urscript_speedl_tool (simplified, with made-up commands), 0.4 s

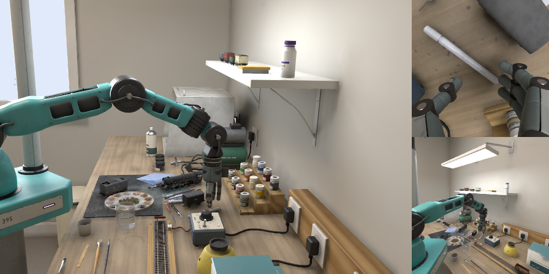R 33 518 1211, 1 100 0, 19 0 98, 45, tips 0 -31 122, 19 29 123, 0 29 123, -19 29 123. Camera 565, 1 24 97, 100 -3 0

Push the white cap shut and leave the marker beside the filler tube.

speedl(in_tool([0.025, -0.029, -0.003, -0.02, 0.00, 0.98]), a=5)
rq_move(146)
set_thumb([0.000, 0.000, 0.000])
set_index([0.000, 0.000, 0.000])
set_middle([0.000, 0.000, 0.000])
set_ring([0.000, 0.000, 0.000])
